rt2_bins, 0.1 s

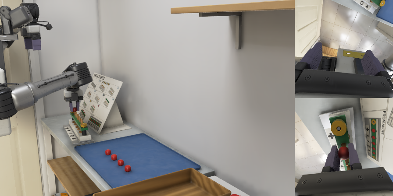R 508 156 119, 0 0 -100, 96 -27 0, 23. L 309 140 468, 0 0 -100, 0 -100 0, 94. Base. Camera -292 -1592 596, 58 78 -22, 80 -60 -3

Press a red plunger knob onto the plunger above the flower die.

0 128 128 128 128 128 128 253 128 128 128 128 128 128 0 128 128 128
